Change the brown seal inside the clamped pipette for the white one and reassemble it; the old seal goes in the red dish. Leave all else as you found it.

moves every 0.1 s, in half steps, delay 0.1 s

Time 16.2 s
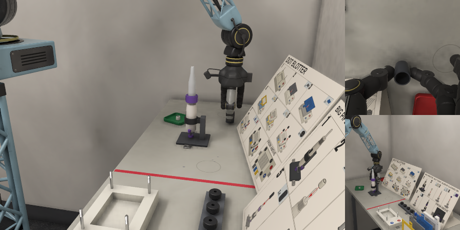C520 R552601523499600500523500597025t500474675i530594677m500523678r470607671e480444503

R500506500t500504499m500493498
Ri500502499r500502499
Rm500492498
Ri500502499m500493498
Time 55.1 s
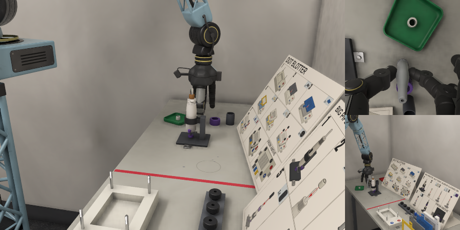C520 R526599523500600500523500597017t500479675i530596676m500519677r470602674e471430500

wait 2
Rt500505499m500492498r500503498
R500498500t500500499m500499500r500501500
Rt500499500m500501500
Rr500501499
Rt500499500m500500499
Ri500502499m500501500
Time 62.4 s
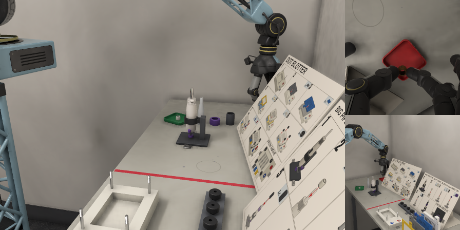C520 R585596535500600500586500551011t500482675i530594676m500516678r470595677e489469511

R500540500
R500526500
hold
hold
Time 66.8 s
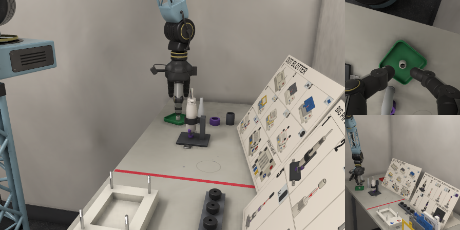C520 R505600532500600500504500600027t500474675i530624658m500524678r470625657e466425506

R499526499
R500516500
hold
Rt500501500m500497499r500499501
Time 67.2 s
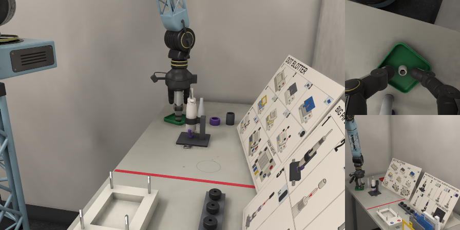C520 R505604531500600500504500600027t500474675i530624658m500524678r470625657e468427507

Rt500505499i500497502m500491498r500494505
Rt500508498i500493506m500486496r500493506
R499504501t500499501i500503497m500503501r500502499
Ri500505496
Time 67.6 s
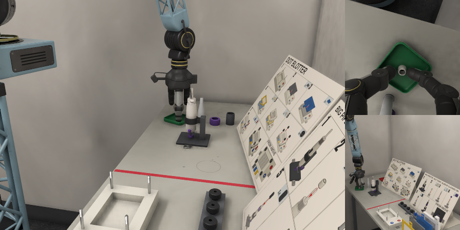C520 R505604531500600500504500600014t500478674i530617663m500515675r470620661e468428507

Rt500498501i500507494m500502501
R499502499t500504499i500502498m500490497r500497502
Rt500509497i500495504m500482494r500493506
Rt500510497i500492507m500482494r500492506
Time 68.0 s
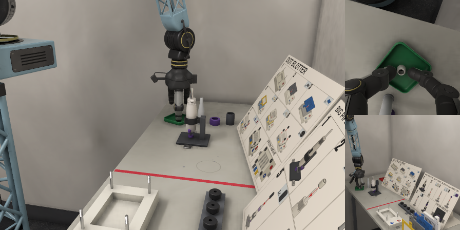C520 R505604531500600500504500600014t500478674i530623659m500515676r470622659e468427507

Rt500510497i500492506m500486495r500492506
Rt500511497i500492506r500492506
R499498501i500492506m500486495r500492505
R499482501i500492505r500492505
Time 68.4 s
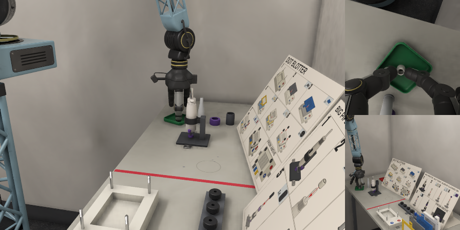C520 R505604531500600500504500600011t500479674i530613667m500513676r470612667e468427507

R500460500t500509497i500493504m500488495r500492505
R500432500t500504499i500496502m500493498r500492505
R499414499t500503499i500494503m500495498r500492504
R501402499500502500500t500504499i500494503m500494498r500492504
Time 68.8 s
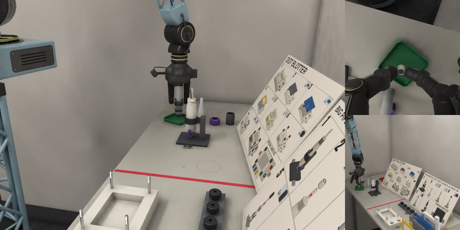C520 R505594532500600500504500600012t500479675i530605672m500514677r470602673e461419503

R500394497500506500500t500506498i500494503m500491496r500494503
R501392493499508501500t500507498i500495502m500489496
R502392484499508501500t500508497i500496502m500487494
R506396472500506503500t500509497i500496501m500485494
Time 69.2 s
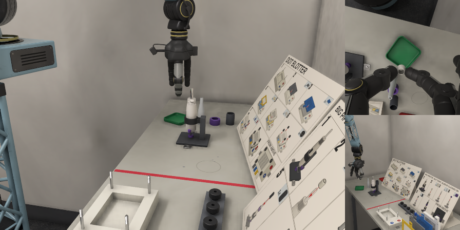C520 R506570530501600500508500600011t500479675i530597675m500514677r470595676e448406497

R509404458501506501500t500511496m500484493
R515420435500508500500
R518438418499508501500t500512496m500483493
R521462404499508501500
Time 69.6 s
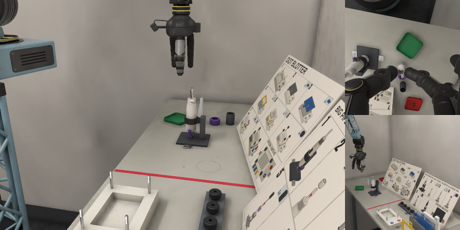C520 R507555520501600500512500599011t500479675i530594676m500513676r470595676e438397487

R522482397501506501500
R522498394500506500500t500509497m500486494r500499500
R522508397499508501500t500508497m500488495
R519522411499508501500t500506498i500500501m500490496
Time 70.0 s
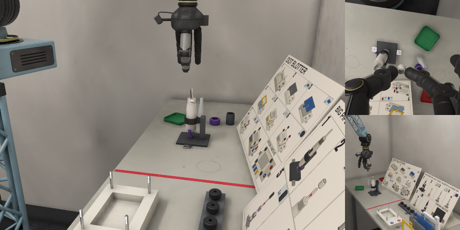C520 R512551500500600500517499599011t500480675i530594676m500514677r470594676e437397478

R515536429500508500500t500504499m500494498
R507540459499506499500m500493498
R503534483499506499500
R500522500m500492497
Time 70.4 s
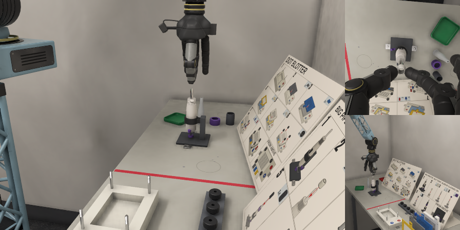C520 R514558487500600500522500598012t500479675i530594677m500514677r470594676e442400475

Rm500493497
Rr500501500
hold
hold
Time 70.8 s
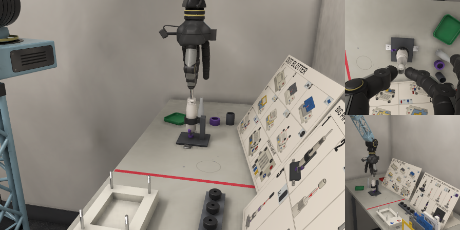C520 R514560487500600500523500597012t500479675i530594677m500514677r470595676e443400475

R503500500
R504502501
R504504501
R501506501
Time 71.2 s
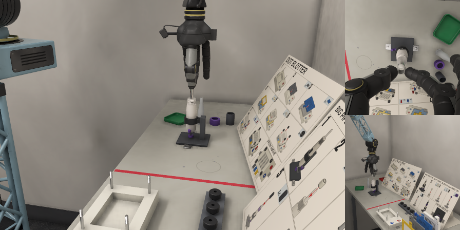C520 R515560488500600500523500597012t500479675i530594677m500514677r470595676e443401475

R500506500
R500506500
R500504500
hold
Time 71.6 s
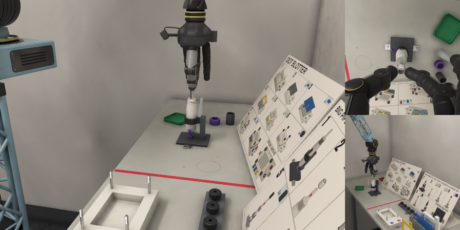C520 R515562488500600500523500597012t500479675i530594677m500514677r470595676e444401475

hold
R500510500
R500524500
R500532500
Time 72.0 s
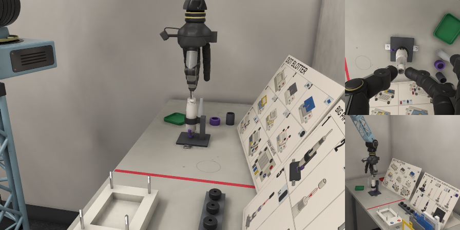C520 R515563488500600500523500597012t500479675i530594677m500514677r470595676e446402475

R500530500
R499524501
R500518500
R500510500
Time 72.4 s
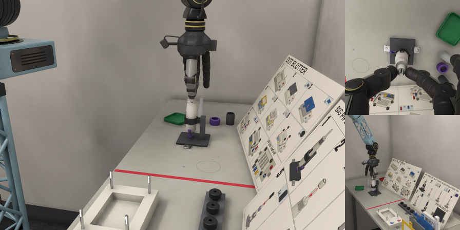C520 R515569488500600500523500597012t500479675i530594677m500514677r470595676e449405475

hold
Ri500500499m500492497
Rt500506498m500490496
Rt500508497m500488495
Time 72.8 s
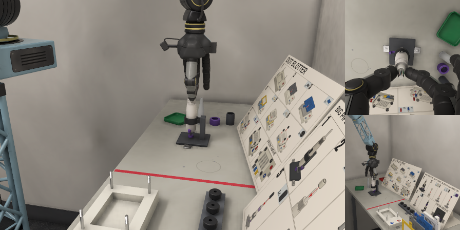C520 R515569488500600500523500597012t500479675i530594676m500514677r470595676e449405475

Rt500504499i500501500m500494498
R500500500t500499500i500500501m500500501
Rm500501500
Rt500499500m500501500
Rt500499500
Rt500498500m500501500
R499498501t500494500i500502499m500506500r500502499
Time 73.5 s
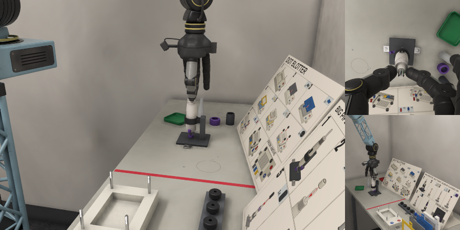C520 R515569488500600500523500597016t500477676i530594677m500516677r470595676e449405475

R499496501t500491500i500515492m500511500r500515492
R500482500t500489500i500521488m500514501r500520489
R500462500t500488500i500521486m500514501r500522486
R503442511t500492500i500514490r500514490
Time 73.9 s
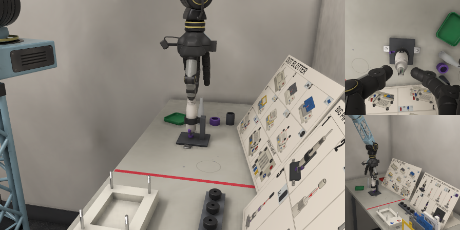C520 R515566488500600500523500597040t500466676i530613666m500530678r470615666e447403475

R510430533t500496500i500510492m500506500r500508493
R518440561i500507494r500505495
R525462585r500504496
R530488599r500503497
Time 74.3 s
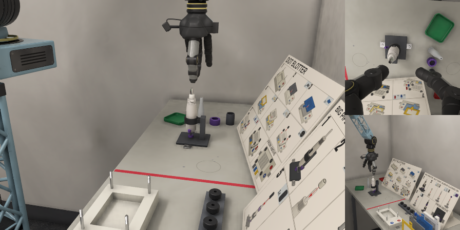C520 R518554498500600500523500597050t500462676i530623658m500535678r470619662e442400480

R533504605r500503497e531524543
R530526599e541534541
R525550588r500503497
R518572567r500503497
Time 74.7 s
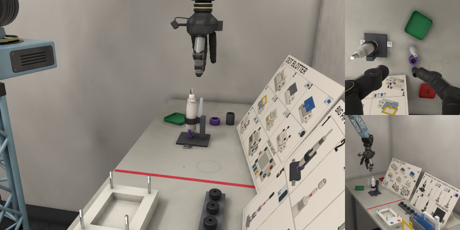C520 R524559518500600500523500597050t500462676i530624657m500536678r470617663e450406489

R511586540
R504582516r500505496
R501568501
R500544500r500506495
